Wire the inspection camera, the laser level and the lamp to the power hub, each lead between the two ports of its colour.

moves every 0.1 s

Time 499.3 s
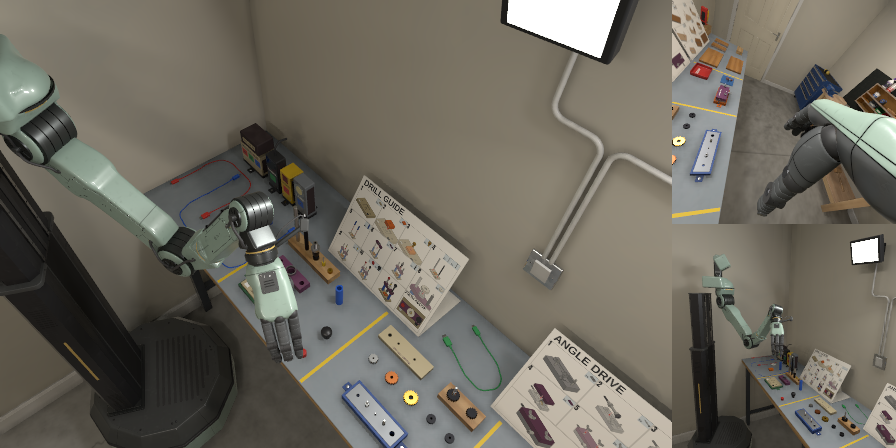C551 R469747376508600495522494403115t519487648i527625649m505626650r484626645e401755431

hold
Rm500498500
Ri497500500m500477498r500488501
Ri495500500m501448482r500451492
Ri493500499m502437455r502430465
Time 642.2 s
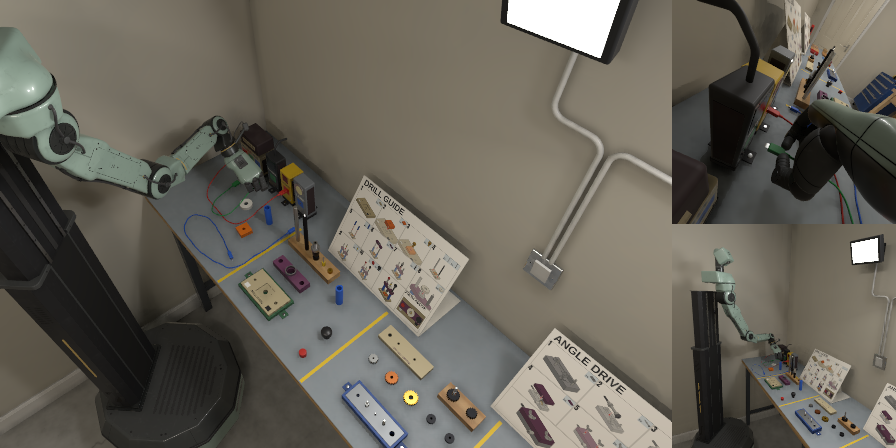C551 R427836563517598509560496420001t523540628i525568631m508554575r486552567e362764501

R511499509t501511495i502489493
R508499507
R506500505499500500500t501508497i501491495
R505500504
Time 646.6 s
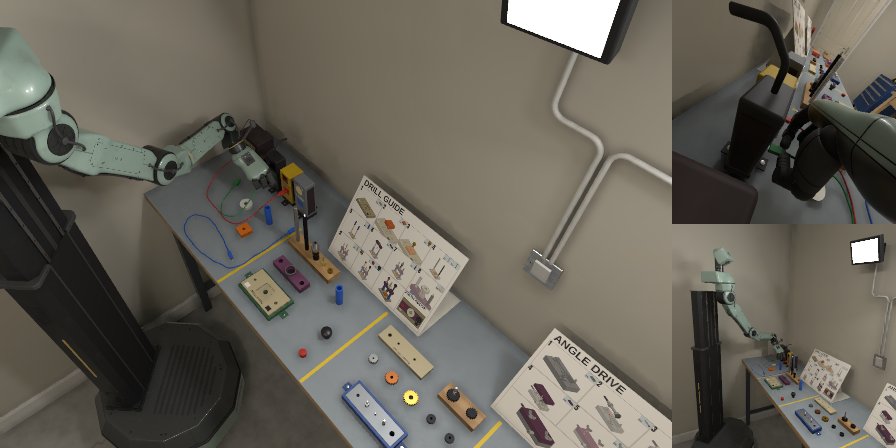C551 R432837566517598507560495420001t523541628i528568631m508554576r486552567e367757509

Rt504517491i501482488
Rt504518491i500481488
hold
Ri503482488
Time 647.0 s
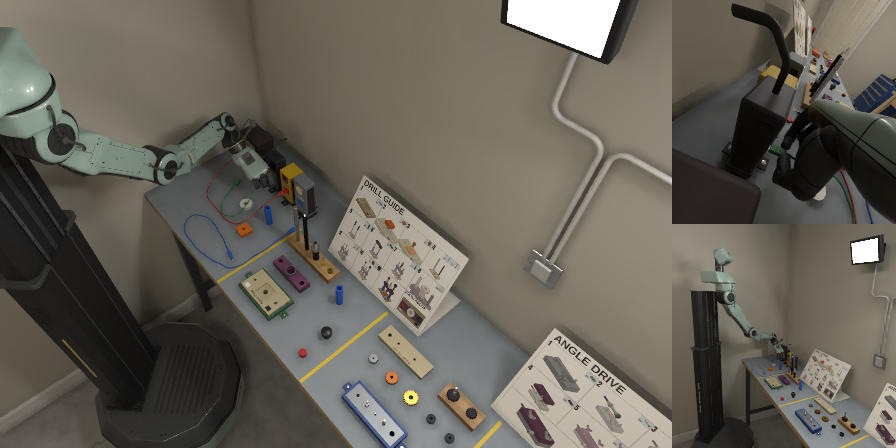C551 R432837567517598508560496420001t522541628i525568631m508554576r486552567e367757509

R502500502
R501500501
R500500500
R499500500500502500500
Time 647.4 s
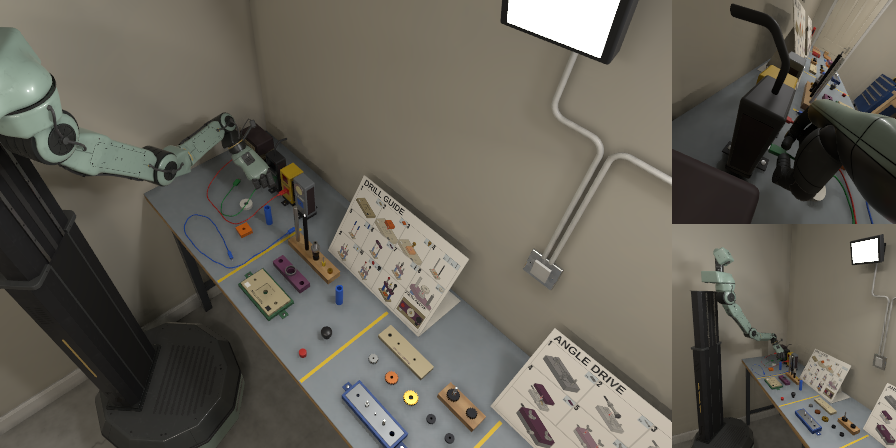C551 R432837566517598508560496420001t522541628i525568631m508554576r486552567e366758509

R498500499500503500500
R499499500500504500500t504517491i503483489
R500499500500504500500t503516492i503484490
Rt502512495i502488493m500500499r500501499
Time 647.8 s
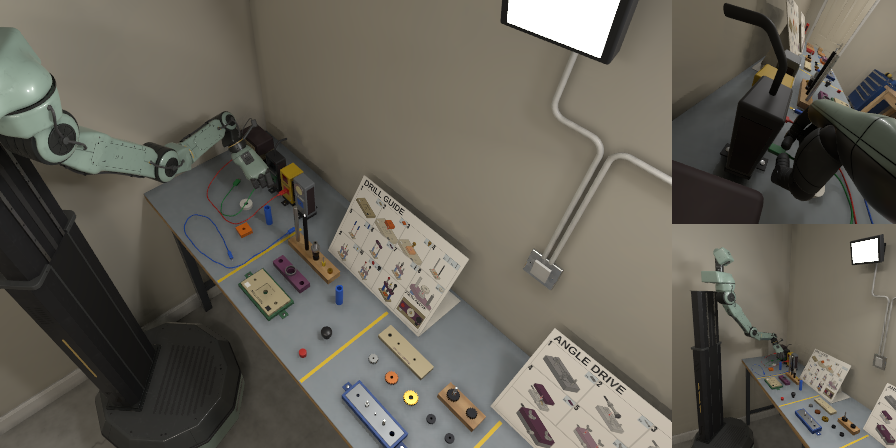C551 R431836566518598507556496417001t524540628i525568631m508554576r486552567e367756511

R501500501t502511495i502489493
R502500501t502508496i501492495
R503500502t502509496i501491495
R503500503t503511495i502489493m500500501r500499501
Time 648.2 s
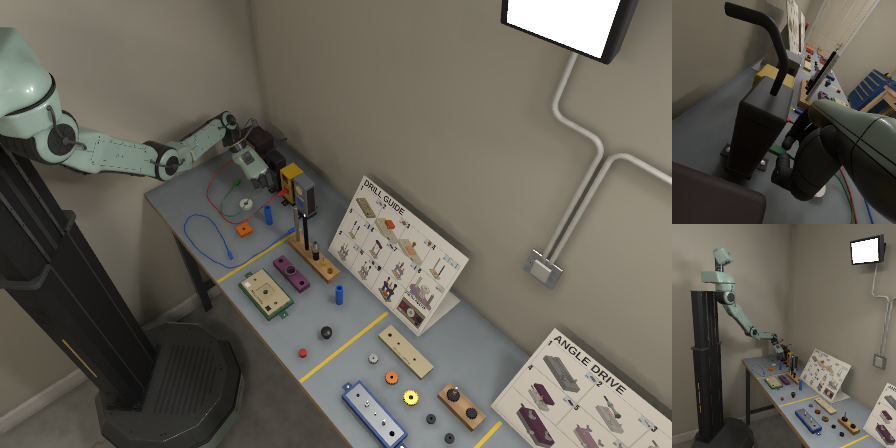C551 R432837566518598507556495417002t523540628i524568631m508554575r486553566e368755511

R503500503t503514494i503487492
Rt503515493i503485491
Rt503517491i502483489
Rt504519490i503481487
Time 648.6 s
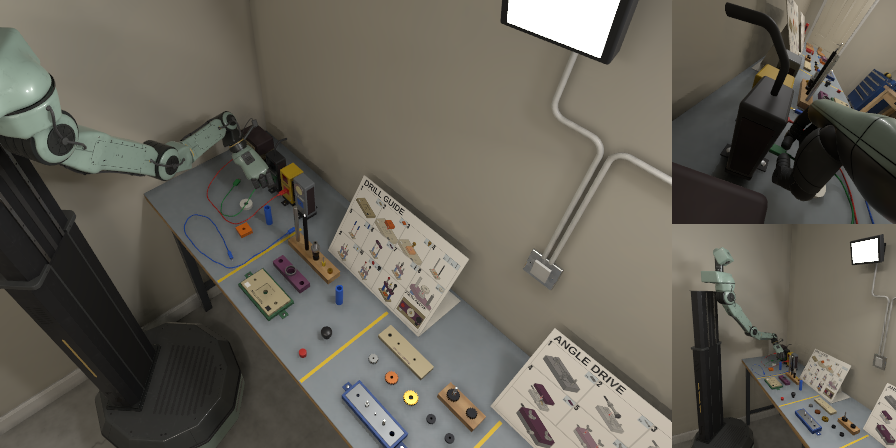C551 R432837566518598507555495417001t522541628i525568631m508554576r486552567e368755512

hold
hold
R501499501i504481488
R499499499
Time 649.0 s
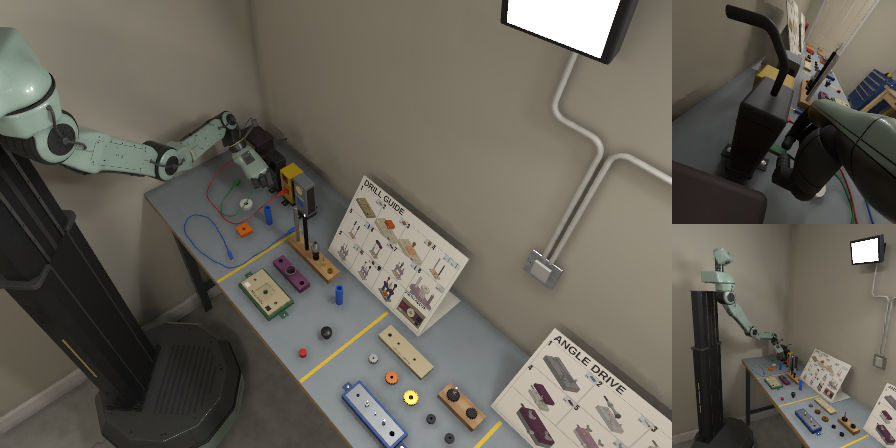C551 R432836567518598507556496417001t523540628i525568631m508554576r486552567e368755511

R497500498
R496501498
R496501498t502515492i503485490r500500499
R496500499t502511495i502489493m500500498r500501499
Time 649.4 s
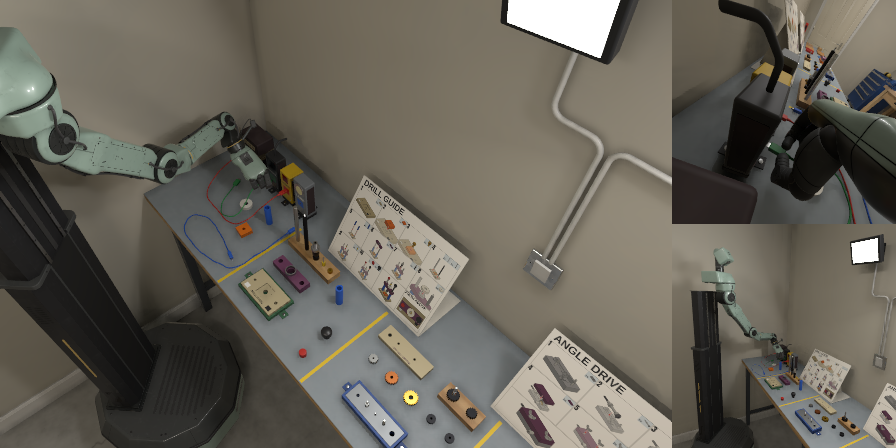C551 R430837566518598507556496417001t524540628i524568631m508554576r486552567e366757510

R497499499t501508496i501492495m500500499
Ri502492495
Rm500500501
hold
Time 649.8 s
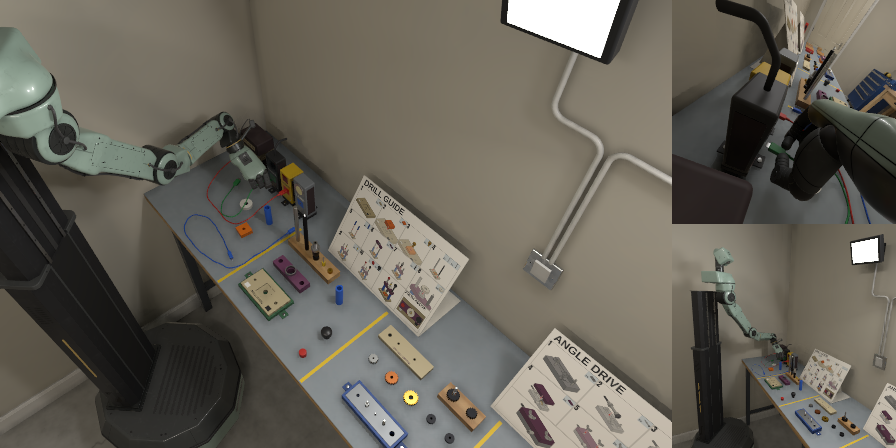C551 R430836566518598507556496417002t524540628i525568631m508554575r486553566e366757509

hold
R500500500500497500500
R501500501500495500500
R502500502
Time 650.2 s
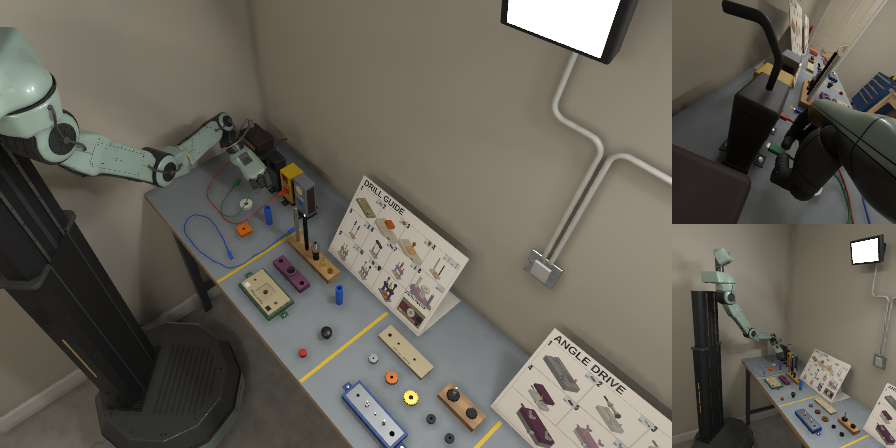C551 R430836566518598508559496420002t524540628i525568631m508555575r486553566e365758508

R502500502500499500500
R502500502
R502500501
R502499501
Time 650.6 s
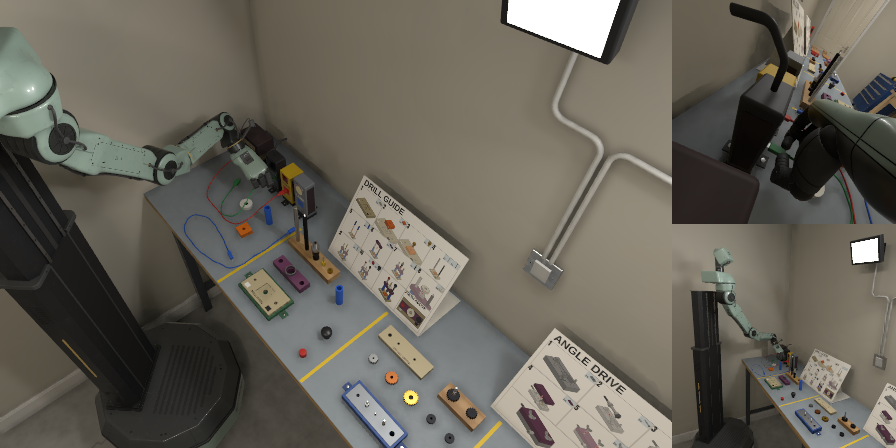C551 R431837567518598508559496420002t524540628i525568631m508555575r486553566e366758509

R502499501
R502500501
R502500502t501509496i501490494r500499501
R502499503t502511495i502488493
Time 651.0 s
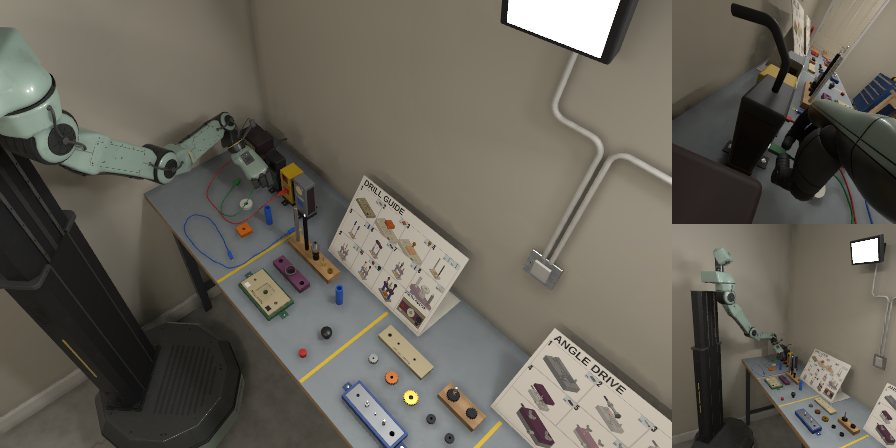C551 R431837567518598507559496420002t523540628i524568631m508555575r486552567e366757510

R503499503t502514494i503487492
Rt502516493i503485491
R503499504t503517492i502483489
Rt504518490i501481487
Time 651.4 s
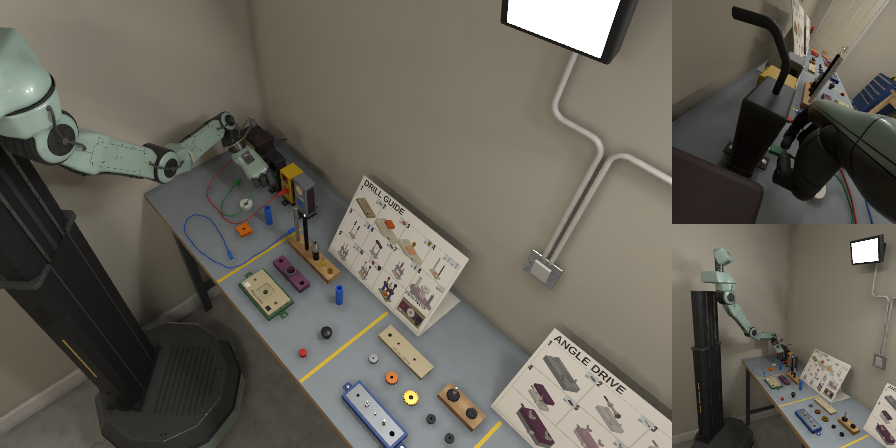C551 R432836567518598508559496420001t522541628i525568631m508555575r486552567e367756510

hold
Rt505519490
hold
R502501502
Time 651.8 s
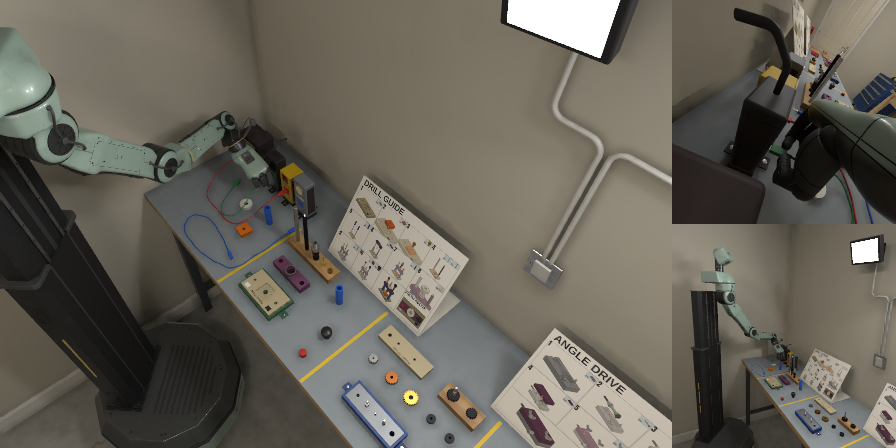C551 R432836567518598508559496420001t522541628i524568631m508555575r486552567e367756510

hold
hold
R501500501
R500500500
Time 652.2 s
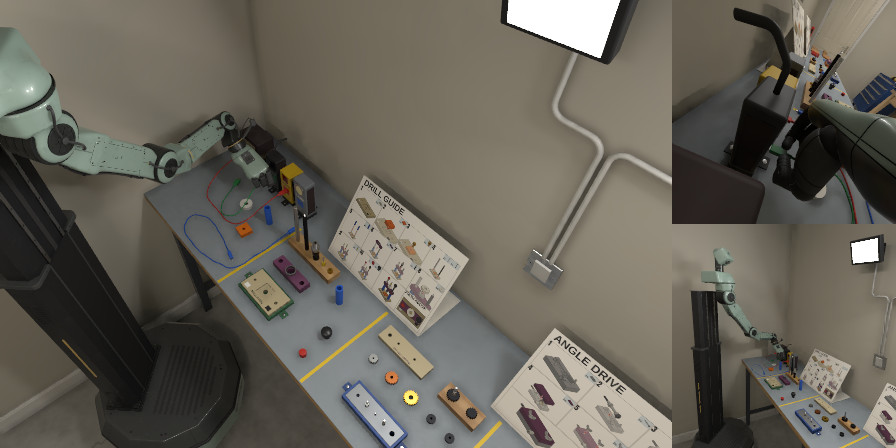C551 R432836567518598508559496420001t522540628i524568631m508555575r486552567e367756510

R499501499
R499501499t505517491i504483489
R499501498t504516492i504485490
R500500498t502511495i502488493m500500499r500501499
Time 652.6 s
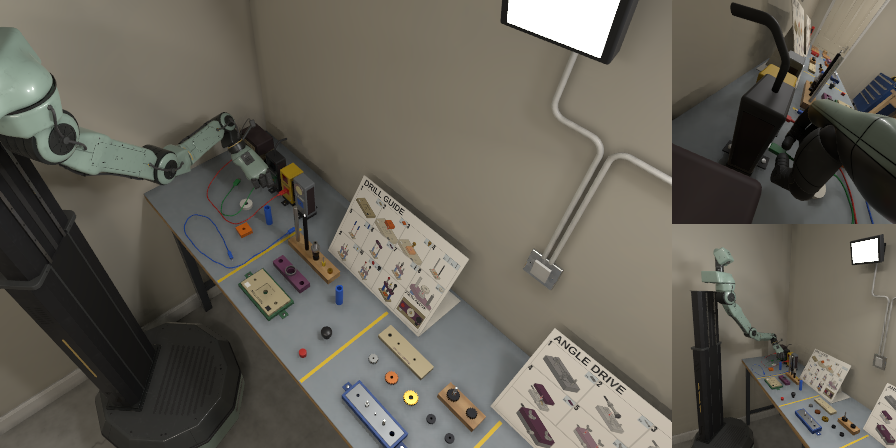C551 R431837567518598508560496420002t524540629i524568631m508555575r486552567e366757509

R501500499t501508496i502491495
R502500500
Rm500500501
R502500501
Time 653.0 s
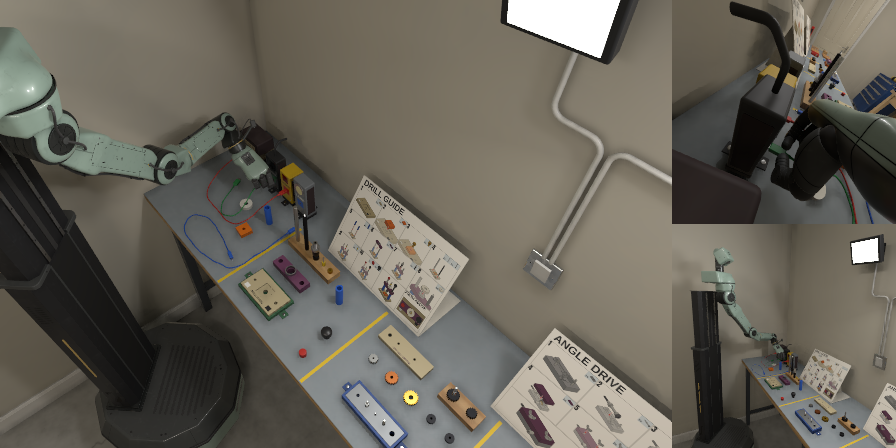C551 R432837567518598508559496420002t524540628i525568631m508554575r486553566e367757509

R502500501t502511496i502490494r500499501
R502499501t502513494i502488492
R502499502t503515493i503486491
R502500502t503517492i504484490
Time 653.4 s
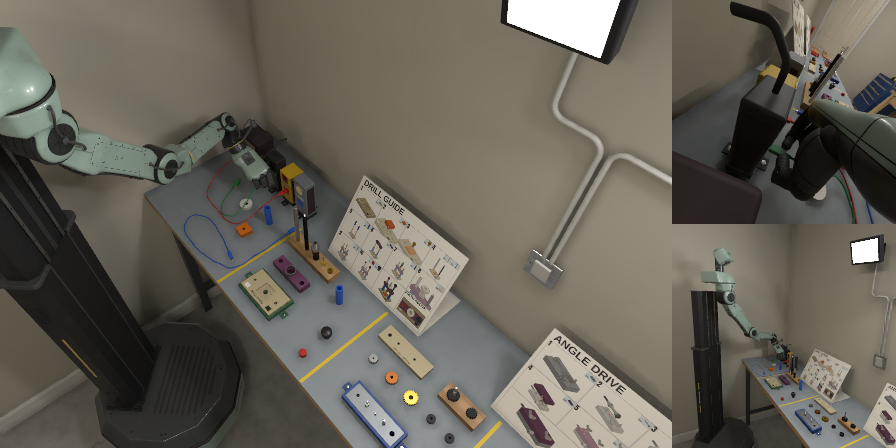C551 R432837566517598507559496420002t523540628i524568631m508555575r486552567e367757510

R503500503t503519491i504483489
R503499503t503519490i504482488
hold
hold
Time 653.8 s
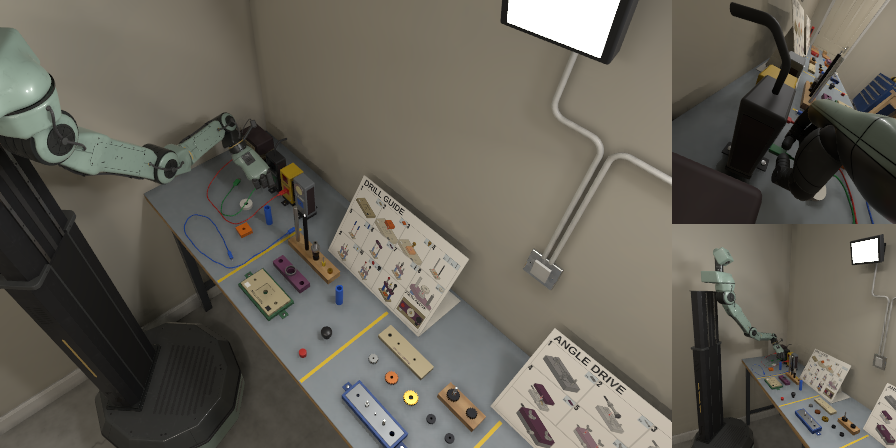C551 R432837566518598507559495420002t523540628i524568631m508555575r486552567e367757510

hold
hold
R502499503
R501500503
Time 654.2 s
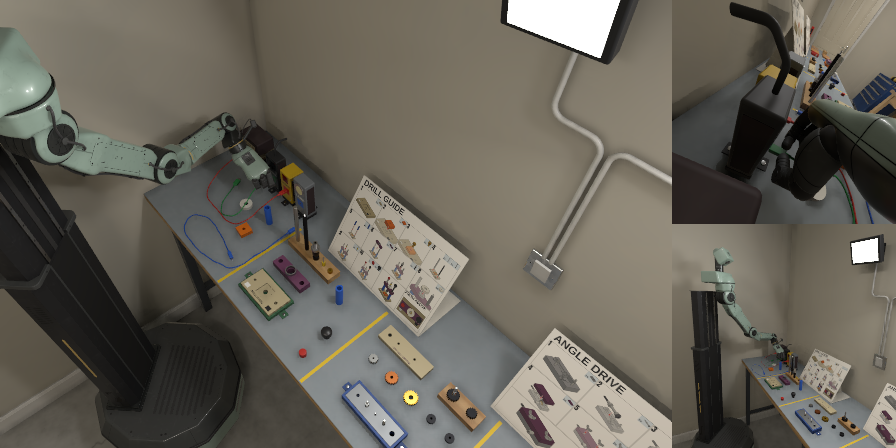C551 R432837566518598508559496420002t523540628i525568631m508555575r486552567e367757510

R500500503
hold
hold
R501499503
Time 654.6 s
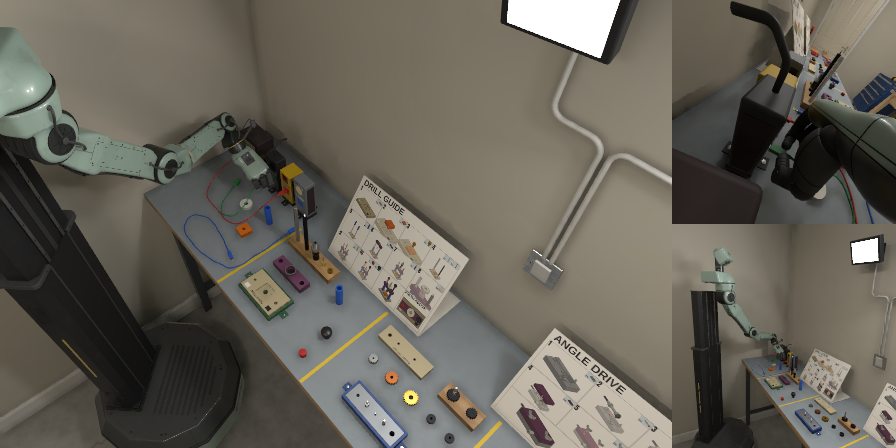C551 R432837567518598508559496420002t524540629i525568631m508555575r486552567e367757510

hold
hold
R501500502
hold
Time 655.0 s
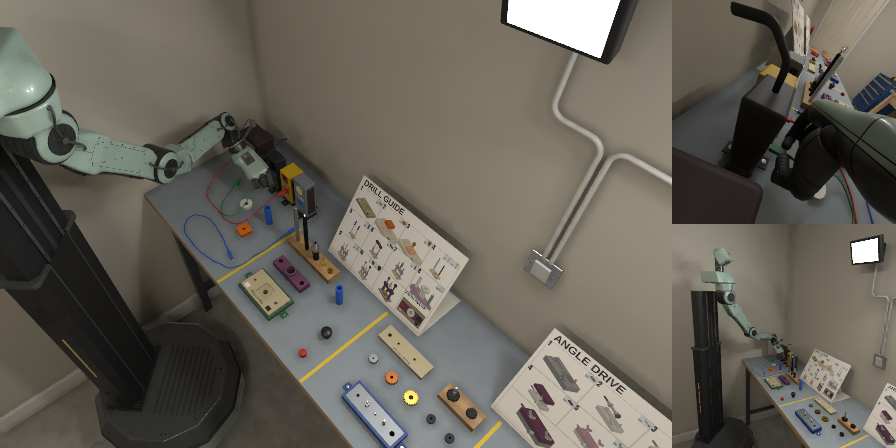C551 R431837567518598508559496420002t524540629i525568631m508555575r486552567e367757510

hold
hold
R500499502
hold
R500500501
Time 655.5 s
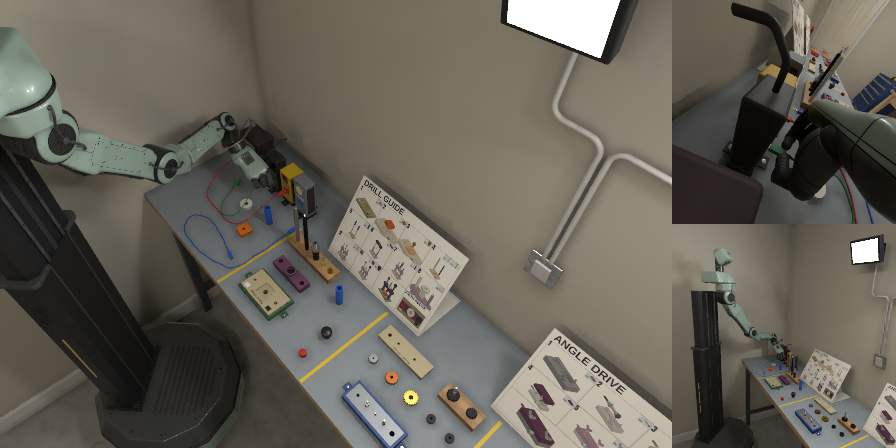C551 R431837567518598508559496420002t524540629i525568631m508555575r486552567e367757510

R500500500
hold
Rt502516492i503485491
Rt501511495i502489494m500500499r500501499
Rt501508496i502491495
hold
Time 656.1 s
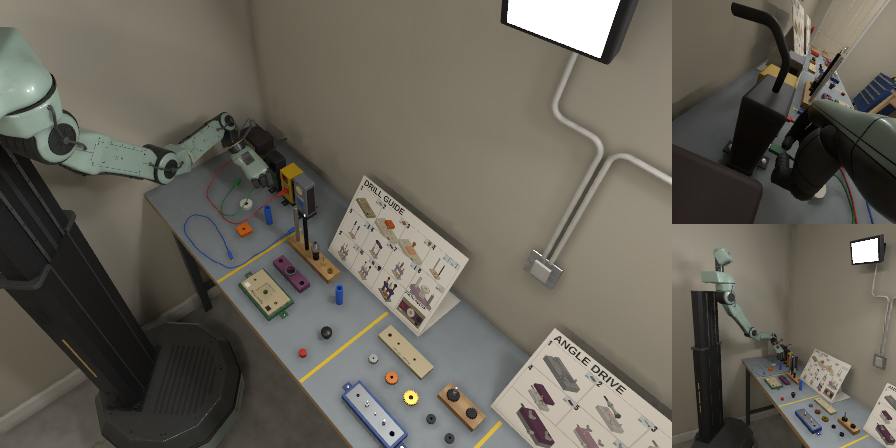C551 R431837567518598508559496420002t524540629i525568631m508555575r486552567e366757510

hold
R500500500
hold
R501500501
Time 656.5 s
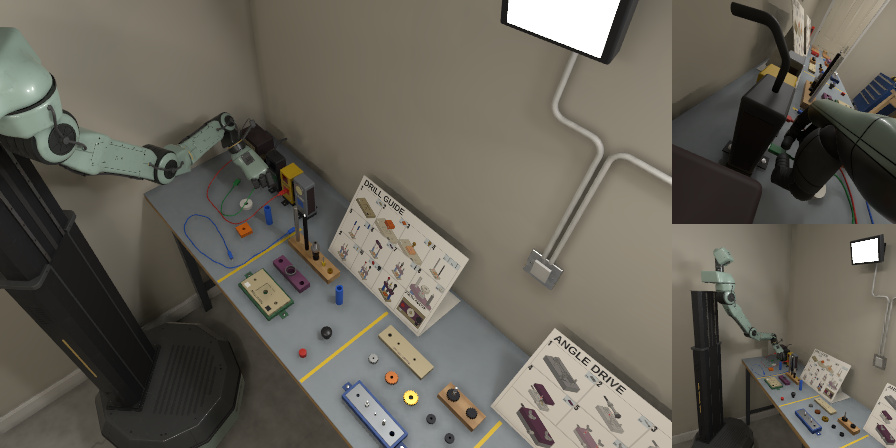C551 R431837567518598508559496420002t524540628i525568631m508555575r486553566e366757510

R502500501
R503499502t501509496m500500501r500499501
R503499502t502512495i502488493
R503499502t502513494i502486492
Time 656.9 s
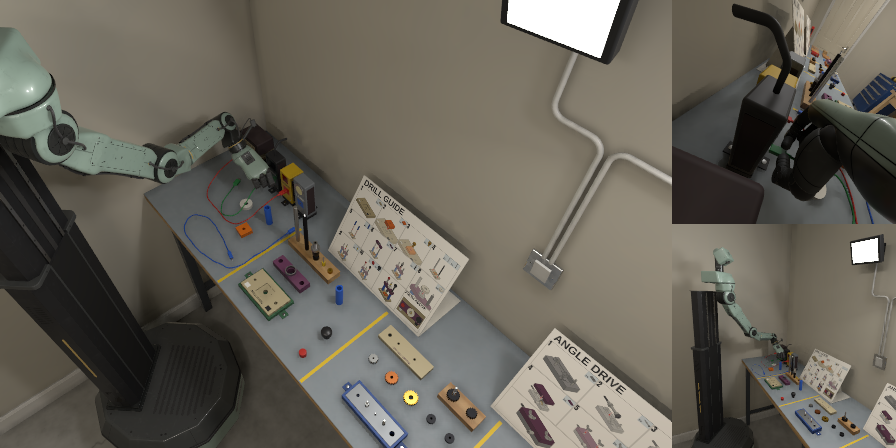C551 R432837567518598508559496420001t523540628i526568631m508554575r486552567e367756510

R503500502t503515492i502485490
Rt504517491i503483489
Rt504519490i503481487
hold
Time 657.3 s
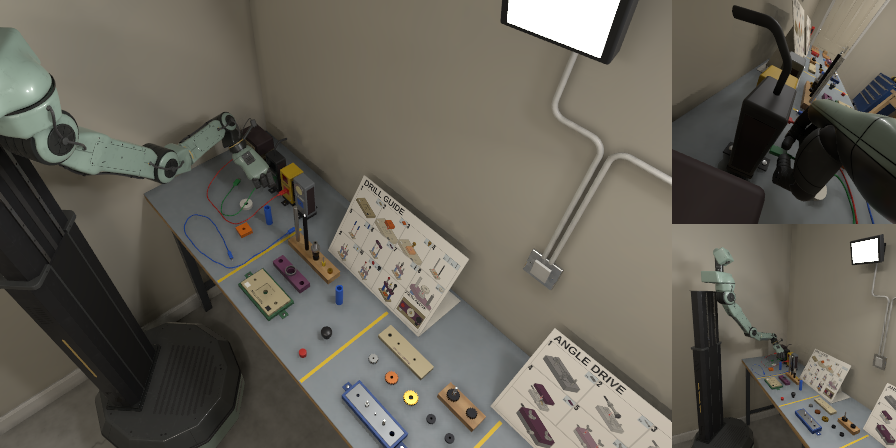C551 R432837567518598508559496420001t522540628i525568631m508555575r486552567e367756510

Ri504481488
hold
hold
hold
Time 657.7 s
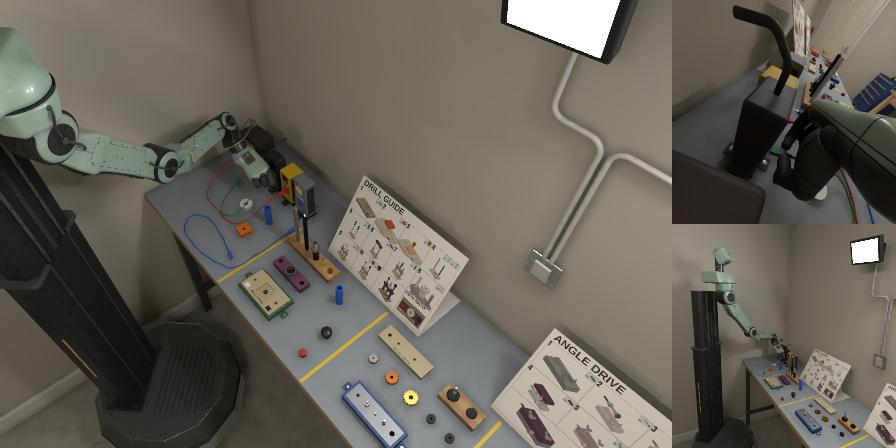C551 R432837567518598508559496420001t521541628i525568631m508555575r486552567e367756510

R501500501
R501500500
hold
R501500499
